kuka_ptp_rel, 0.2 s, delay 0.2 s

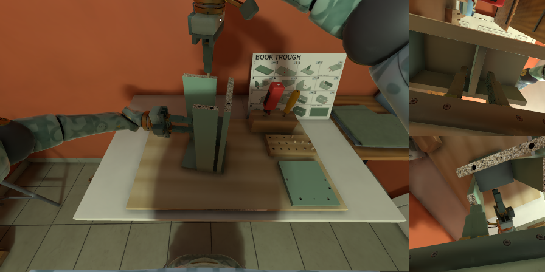R joints 116 1 -91 53 -118 124 -64, 557 -9 356, 2 1 -100, -96 27 -1, 0. L joints 82 34 -107 70 -9 75 126, 510 52 179, -15 -99 1, -1 1 100, 35. Torso joints 323. Base. Head 0 50. Camera 147 0 555, 64 0 -77, 0 -100 0

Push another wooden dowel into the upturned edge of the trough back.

R: PTP_REL {A1 -0.47, A2 -0.01, A3 -0.05, A4 0.08, A5 -0.07, A6 -0.47, A7 0.30}
R: GRIP(0.2)
L: PTP_REL {A1 0.00, A2 -0.03, A3 0.00, A4 -0.15, A5 -0.04, A6 0.17, A7 -0.02}
